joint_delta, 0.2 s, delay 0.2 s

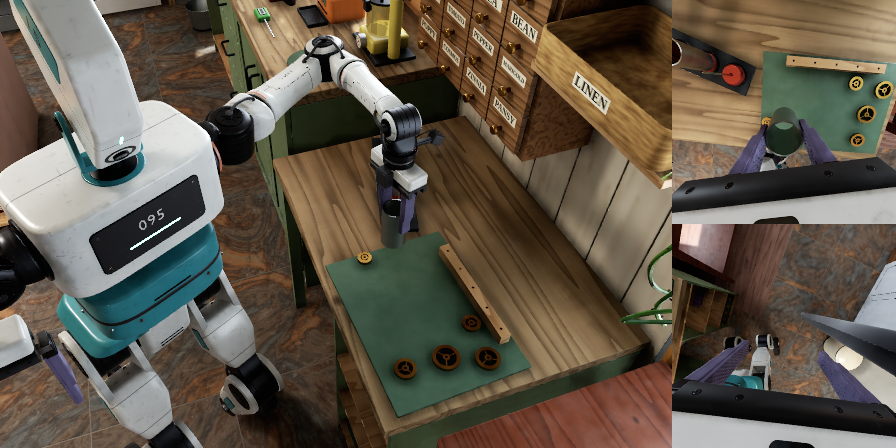R joints -2 123 34 117 -45 99 -126, 300 -310 396, -1 0 -100, -22 -97 0, 128. L joints 81 102 -76 122 -86 93 -81, 292 464 189, 0 0 -100, 98 -20 0, 56. Torso joints 312. Base. Camera 852 -265 1128, -49 48 -72, 71 70 -2

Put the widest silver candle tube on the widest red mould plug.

R500501500499500501500500 L544614519431522566323490 B500500500
